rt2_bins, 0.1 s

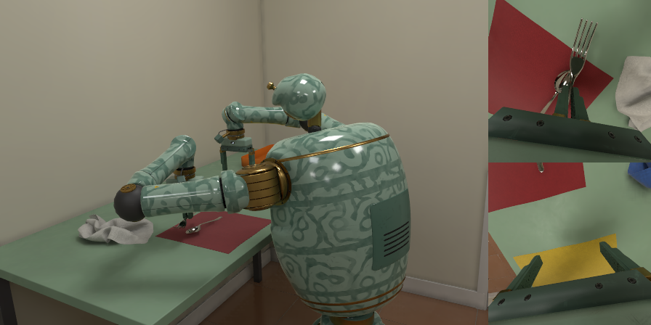R 569 -87 129, -1 -2 -100, 96 29 -1, 110. L 456 225 66, -1 1 -100, 80 60 0, 7. Base. Camera -639 934 548, 73 -64 -24, -67 -75 -5

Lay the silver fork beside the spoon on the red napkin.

0 128 128 128 128 128 128 0 129 116 126 128 128 115 254 128 128 128
